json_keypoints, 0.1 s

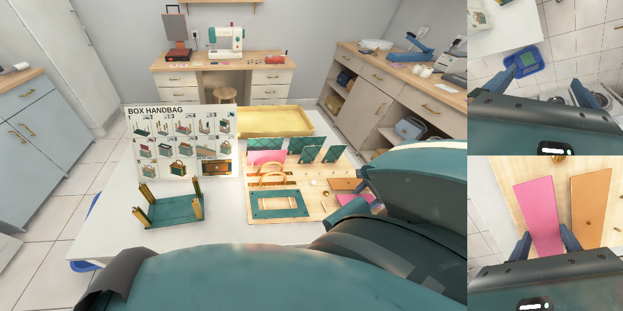R 142 -604 32, 3 6 -100, 90 -43 0, 57. L 476 377 426, 0 0 -100, -61 79 0, 110. Base. Head -29 46. Camera 100 -40 588, 61 -34 -72, -49 -87 0
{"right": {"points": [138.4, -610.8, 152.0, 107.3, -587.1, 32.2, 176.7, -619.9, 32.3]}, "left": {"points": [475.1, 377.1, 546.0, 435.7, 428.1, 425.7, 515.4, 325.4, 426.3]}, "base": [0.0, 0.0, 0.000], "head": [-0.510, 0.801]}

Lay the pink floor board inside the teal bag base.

{"right": {"points": [141.7, -609.2, 182.0, 115.1, -587.6, 62.2, 175.3, -616.2, 62.3]}, "left": {"points": [475.3, 377.4, 545.8, 435.8, 428.3, 425.5, 515.5, 325.6, 426.1]}, "head": [-0.508, 0.801]}
